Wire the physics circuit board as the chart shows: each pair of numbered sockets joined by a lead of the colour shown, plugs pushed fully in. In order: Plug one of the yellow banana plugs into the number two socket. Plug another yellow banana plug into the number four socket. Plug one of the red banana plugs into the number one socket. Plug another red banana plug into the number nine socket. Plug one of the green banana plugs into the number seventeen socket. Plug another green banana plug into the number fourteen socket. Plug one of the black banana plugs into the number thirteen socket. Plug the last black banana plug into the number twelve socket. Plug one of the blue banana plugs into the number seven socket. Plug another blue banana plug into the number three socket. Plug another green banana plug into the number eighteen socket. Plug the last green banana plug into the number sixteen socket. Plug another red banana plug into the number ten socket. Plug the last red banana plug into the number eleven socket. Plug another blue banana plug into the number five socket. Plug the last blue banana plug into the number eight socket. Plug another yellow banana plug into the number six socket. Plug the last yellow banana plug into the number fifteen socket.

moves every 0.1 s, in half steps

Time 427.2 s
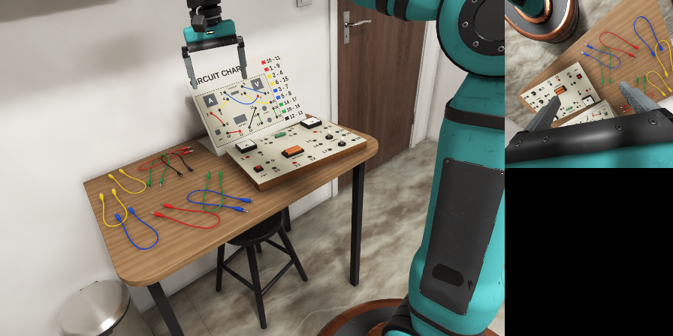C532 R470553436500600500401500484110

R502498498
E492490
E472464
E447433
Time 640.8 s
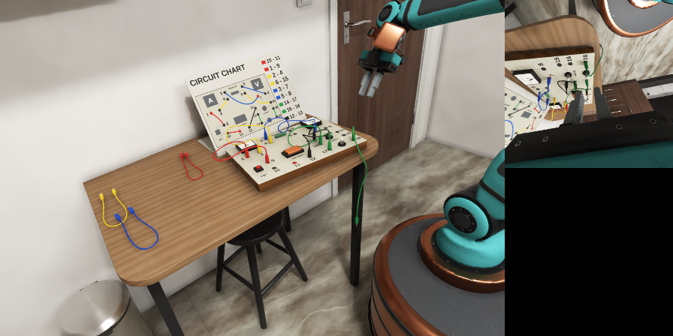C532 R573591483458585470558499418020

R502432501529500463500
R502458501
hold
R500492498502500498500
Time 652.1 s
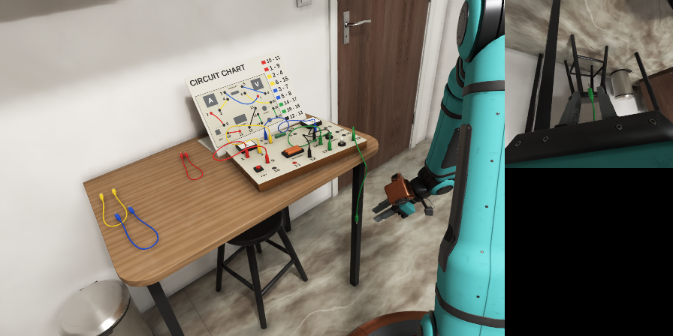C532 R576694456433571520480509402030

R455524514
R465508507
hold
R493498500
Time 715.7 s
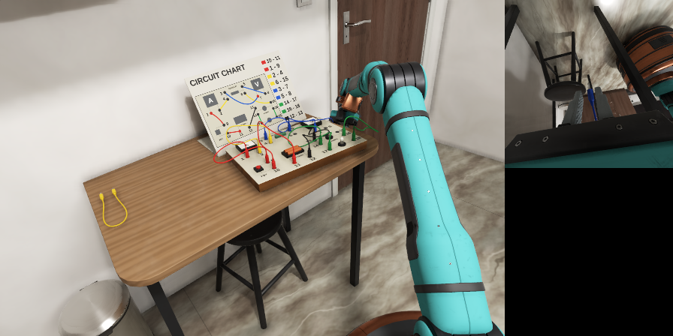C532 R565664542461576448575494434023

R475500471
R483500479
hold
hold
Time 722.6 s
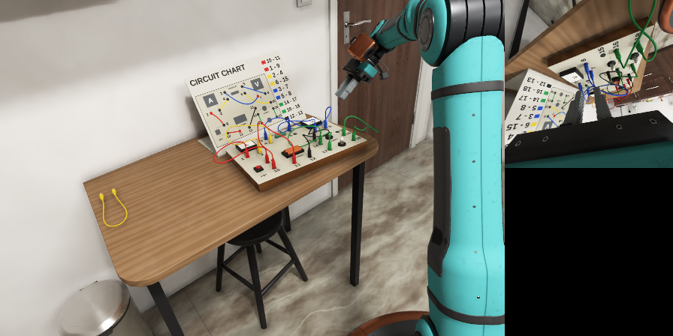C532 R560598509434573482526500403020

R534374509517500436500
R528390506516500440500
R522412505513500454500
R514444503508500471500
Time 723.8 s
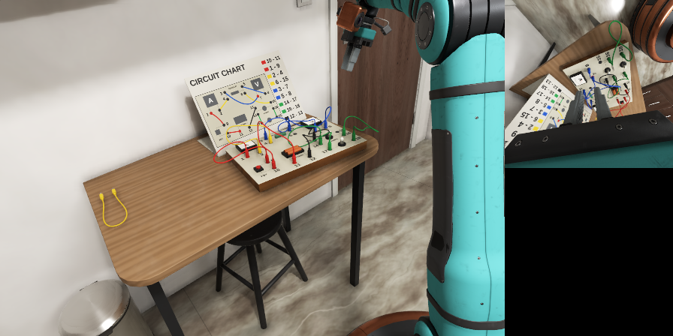C532 R566579511464593490526500403020

hold
hold
R470498491502494498510
R438498482503488495500
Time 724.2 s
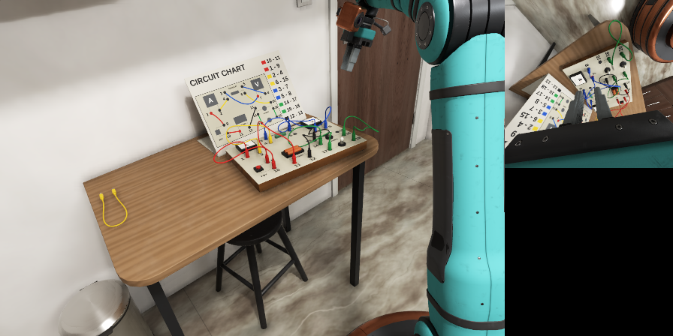C532 R565579511464593490527500404030

R396496471507482491500
R366496463510478488500
R349494457514474486500
R342496456518470485500
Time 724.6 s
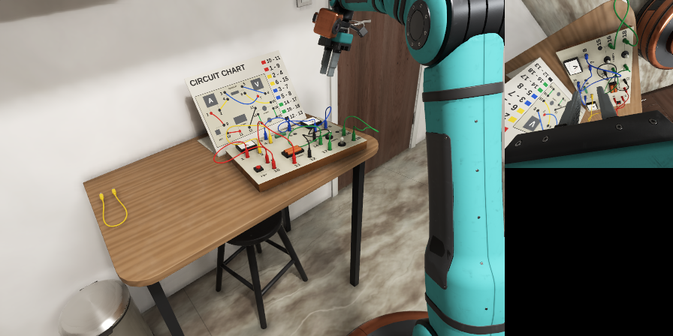C532 R545579506472595491538502408030

R342496456519468484500
R343496455521468485500
R343496456525468484500
R343494455526466484500
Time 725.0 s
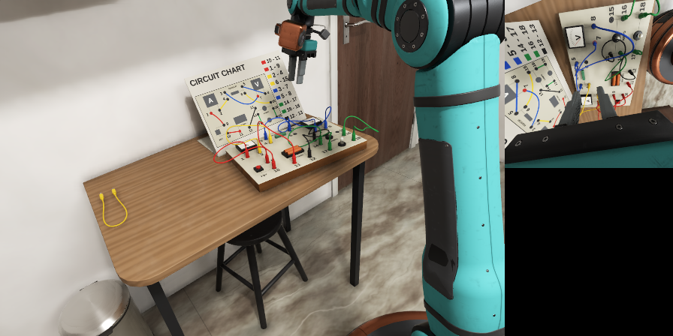C532 R522579500481598497553507415030

R343494456528464485500
R343494457528462485500
R343496458530462487500
R342496457532462487500
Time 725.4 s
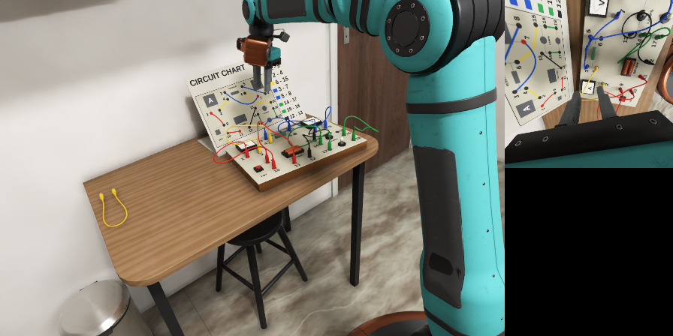C532 R495579492490599510570514430030

R341494457532462489500
R341494457533460490500
R341494456535460492500
R341496457536460492500
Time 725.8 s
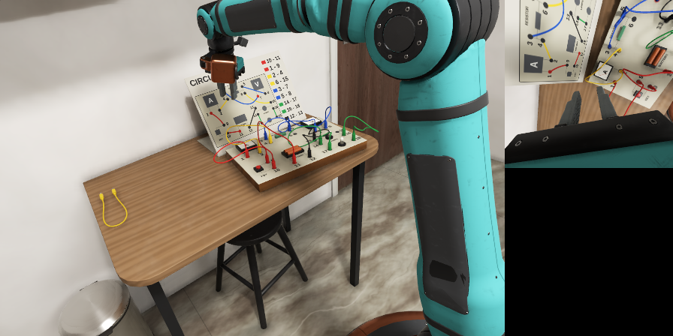C532 R465578485493596529587520454030

R340496456535460493500
R339496455533458494500
R339494457534458496500
R339494456534460496500
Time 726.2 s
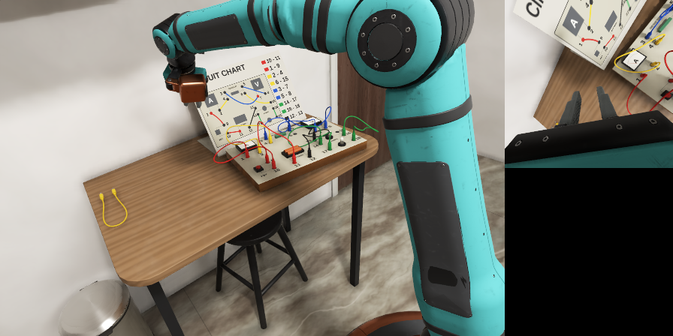C532 R437578477489588545596522480030

R337494455534460496500
R336496455533460499500
R338496456533460499500
R338502456531462500500
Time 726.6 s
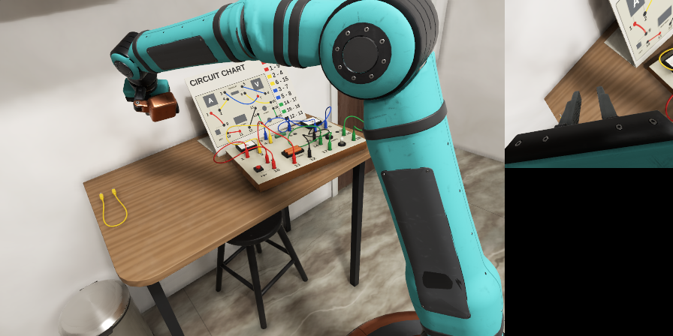C532 R413578471480580557598521504030

R347520459526466498500
R359546464522468496500
R380580467519470492500
R395610472514472488500
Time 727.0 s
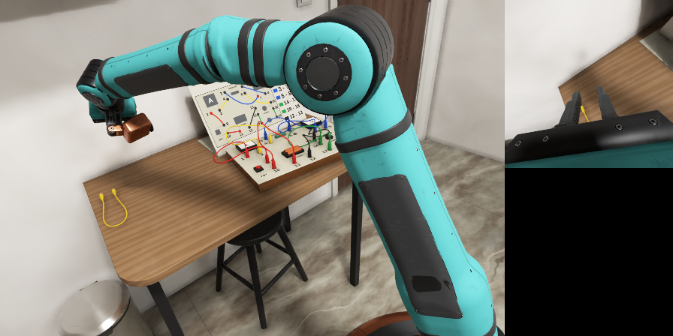C532 R384584464469571563595516528030

R409628475511474486500
R415638477510476485500
R423638479507478485500
R433634479506480487500
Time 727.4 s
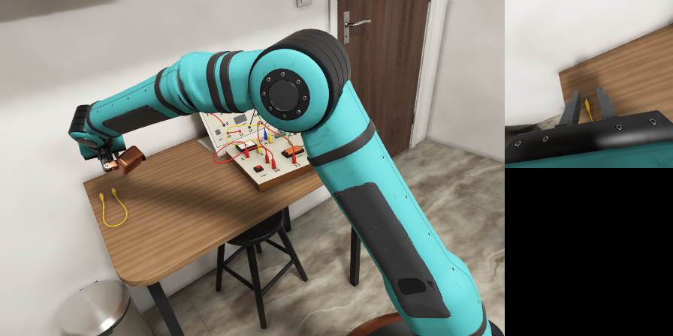C532 R369607460466570563590505542030

R452614484504484490500
R474588490501490493500
R490550493
R498522496
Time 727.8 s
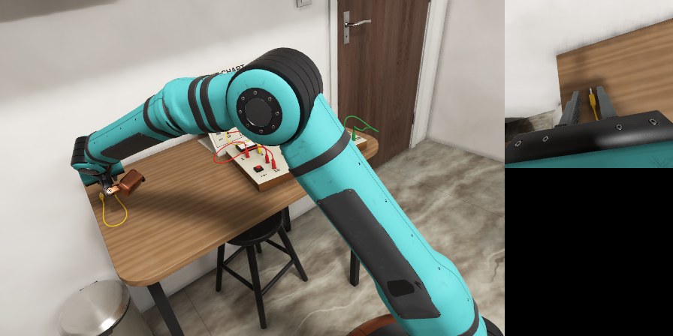C532 R363624458466571562587500549030

hold
hold
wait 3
R503496500
R504494501
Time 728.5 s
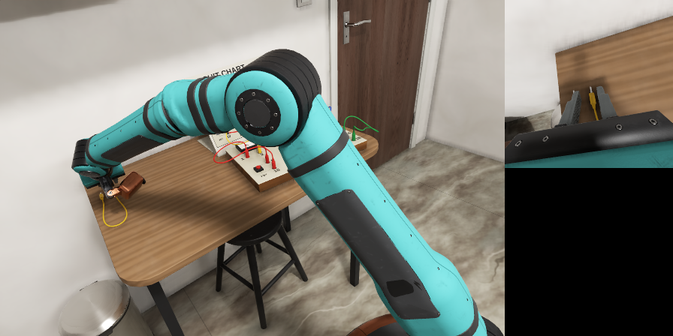C532 R362625458466571561587500549030

hold
hold
hold
R505516494501500501493
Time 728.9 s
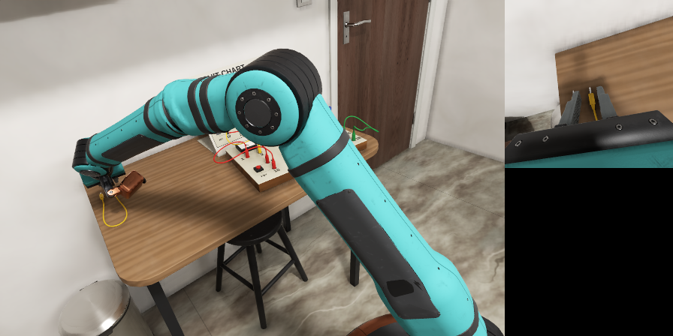C532 R363625458466571561587500549030

R507534493
R505544491
R503540494
R504526496
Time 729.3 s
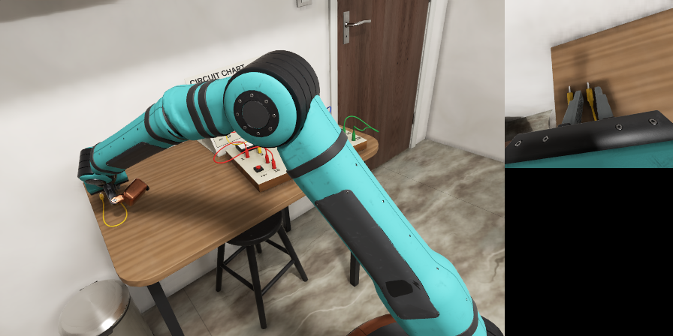C532 R363631457465571562587500549023

hold
hold
R501496499500500500477
hold
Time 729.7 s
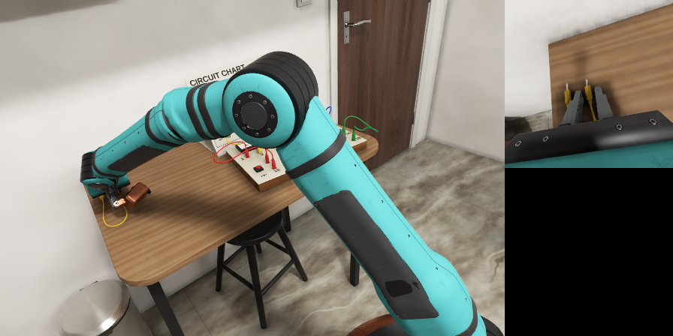C532 R364633457465570562587500549021

hold
hold
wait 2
R503464497
R503428497502502504500
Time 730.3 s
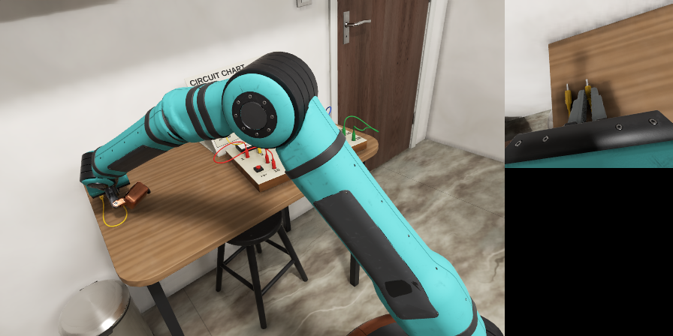C532 R363633457465571562587500549010

R505384494502504513500
R507356490502508521500
R508338488502510527500
R510328487502512532500
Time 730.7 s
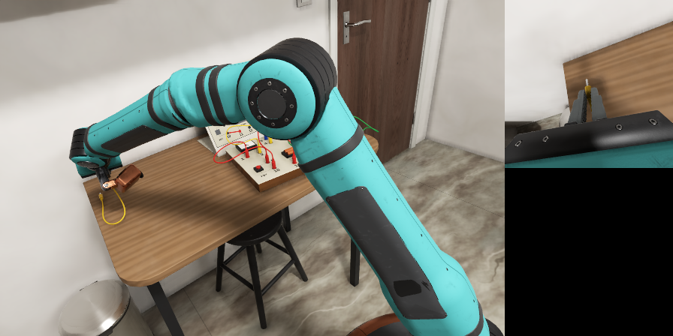C532 R364611456461566564589508545010

R511326486502512535500
R510326484500512537500
R513324482500512537500
R517326478498512538500
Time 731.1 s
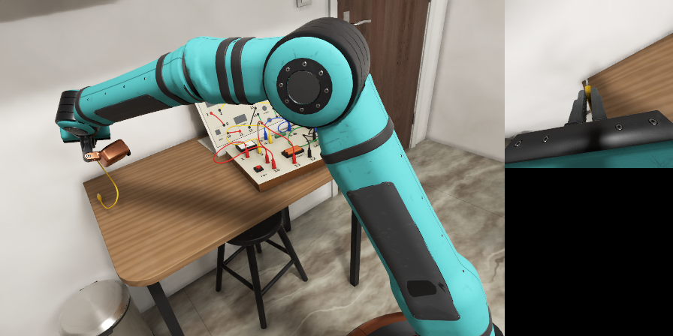C532 R366582453453558567588526539010

R530332465497512537500
R545342449495510535500
R565364427492510532500
R585390409489508529500
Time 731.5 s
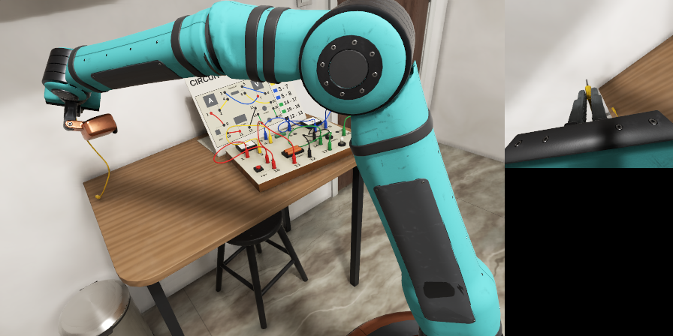C532 R370559448447550569584543533010

R600422393486506526500
R608446384484506523500
R615466379481506523500
R616476377479506522500
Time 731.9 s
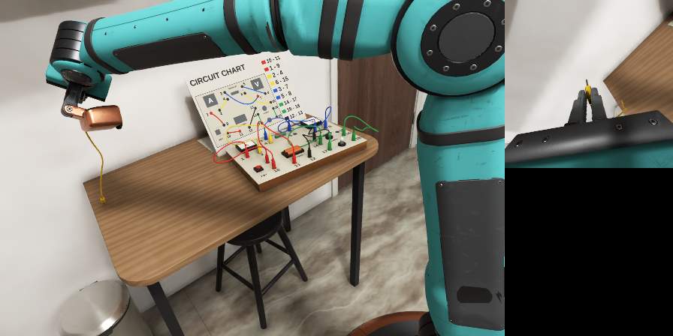C532 R387546430443546568577558525010

R618480377479504521500
R619480378479504521500
R624482383477504522500
R629484392476506525500
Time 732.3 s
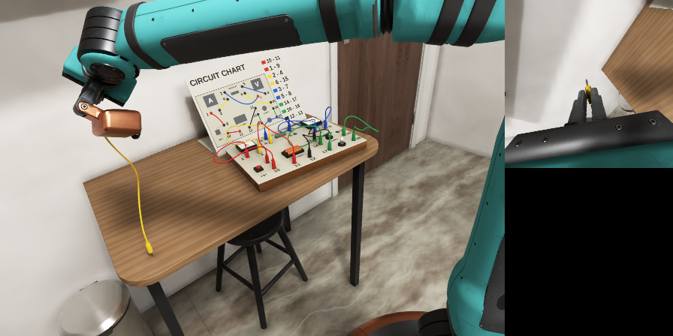C532 R409542407438546563568572514010

R641488410476510525500
R651490432477514526500
R660494463476520527500
R666498489477526529500
